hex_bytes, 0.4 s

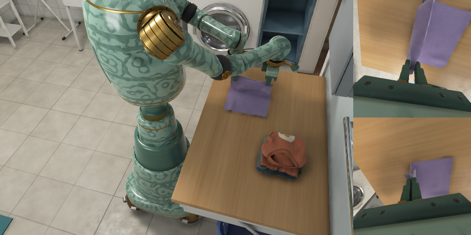R 355 897 1024, -3 99 12, -28 11 -95, 2. L 214 894 1071, 8 99 8, -28 10 -95, 13. Base. Camera 1790, -5 73 68, 100 6 0

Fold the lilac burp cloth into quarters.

80295089D923815807F667EC96189F933812825EF7800800800
